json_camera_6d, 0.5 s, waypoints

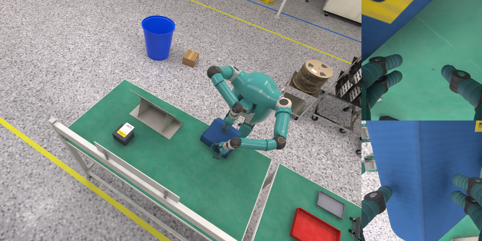R 351 51 1593, -10 57 81, -63 59 -50, 74, tips 0 -46 146, 12 45 147, -12 45 147. L 246 241 1589, -50 40 77, 8 90 -42, 48, tips 0 33 145, 12 -31 147, -12 -32 147. Base. Camera 1464, 10 -58 -81
{"right": {"position": [0.351, 0.051, 1.593], "rotation": [0.766, 0.568, -0.301, -0.635, 0.593, -0.495], "gripper": 0.074, "thumb": [0.000, -0.046, 0.146], "index": [0.012, 0.045, 0.147], "middle": [-0.012, 0.045, 0.147]}, "left": {"position": [0.246, 0.241, 1.589], "rotation": [0.861, 0.154, 0.485, 0.075, 0.904, -0.421], "gripper": 0.048, "thumb": [0.000, 0.033, 0.145], "index": [0.012, -0.031, 0.147], "middle": [-0.012, -0.032, 0.147]}, "base": [0.000, 0.000, 0.000]}

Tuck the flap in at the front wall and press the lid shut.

{"right": {"position": [0.344, 0.067, 1.605], "rotation": [0.767, 0.565, -0.306, -0.639, 0.626, -0.446], "gripper": 0.074, "thumb": [0.000, -0.046, 0.146], "index": [0.012, 0.045, 0.147], "middle": [-0.012, 0.045, 0.147]}, "left": {"position": [0.246, 0.241, 1.589], "rotation": [0.861, 0.151, 0.486, 0.079, 0.904, -0.421], "gripper": 0.048, "thumb": [0.000, 0.033, 0.146], "index": [0.012, -0.031, 0.146], "middle": [-0.012, -0.033, 0.147]}, "base": [0.000, 0.000, 0.000]}
